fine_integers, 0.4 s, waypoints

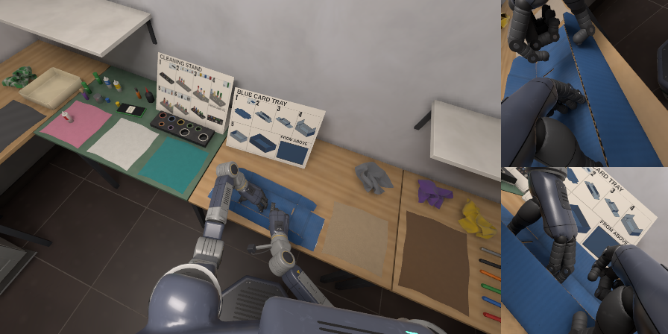R 431 55 60, 47 9 -88, 87 15 48, 26, tips 16 19 106, 17 76 107, 6 44 75, -10 40 66, -22 39 60. L 478 151 16, 1 -2 -100, 19 98 -2, 90, tips 15 6 125, 21 -99 126, 4 -100 125, -12 -100 122, -28 -99 105. Base. Camera 97 121 1004, 50 7 -86, 21 -98 5
43106,5470,6022,17853,21258,5417,2607,1620,1901,10572,1654,7630,10726,572,4386,7475,-987,3993,6624,-2164,3908,5982,47825,15085,1596,2986,31139,-297,9017,1485,565,12480,2103,-9918,12554,389,-9984,12499,-1228,-9972,12157,-2763,-9878,10528,0,0,0

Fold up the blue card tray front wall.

43540,5361,5622,17891,21308,5332,2563,1385,1838,10477,1615,7579,10721,630,4367,7380,-975,4003,6559,-2144,3910,5991,47641,15072,10,2981,31306,-18,8786,1374,301,12443,2097,-9954,12535,301,-10166,12666,-1225,-9992,12153,-2743,-10006,10448,4,-2,-1
